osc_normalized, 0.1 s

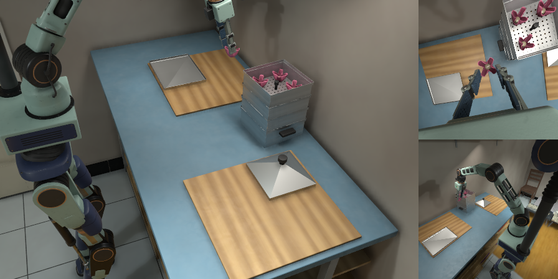R 667 54 1141, 26 2 -97, 6 -100 0, 43. Base. Camera 118 -1148 1822, 28 71 -65, 93 -37 0

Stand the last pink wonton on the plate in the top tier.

[0.038, -0.138, 0.041, 0.000, 0.000, 0.000, 0.41, 0.000, 0.000, 0.000]
